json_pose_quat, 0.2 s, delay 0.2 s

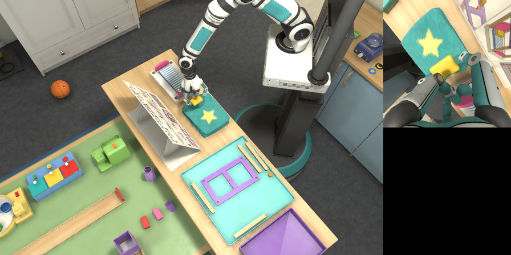R 477 225 126, -16 16 -97, 71 -67 -23, 39, tips 0 28 100, 35 -11 147, 16 22 108, -16 22 108, -35 -11 146. Base. Camera 279 1146 1518, 11 -47 -87, -98 -18 -3
{"arm": {"position": [0.477, 0.225, 0.126], "rotation": [0.108, -0.913, -0.391, 0.043], "gripper": 0.039, "thumb": [0.000, 0.028, 0.100], "index": [0.035, -0.011, 0.147], "middle": [0.016, 0.022, 0.108], "ring": [-0.016, 0.022, 0.108], "little": [-0.035, -0.011, 0.146]}, "base": [0.000, 0.000, 0.000]}

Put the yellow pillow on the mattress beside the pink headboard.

{"arm": {"position": [0.539, 0.155, 0.146], "rotation": [0.104, -0.912, -0.395, 0.041], "thumb": [0.000, 0.028, 0.101], "index": [0.030, -0.011, 0.146], "ring": [-0.016, 0.021, 0.109], "little": [-0.031, -0.010, 0.145]}}
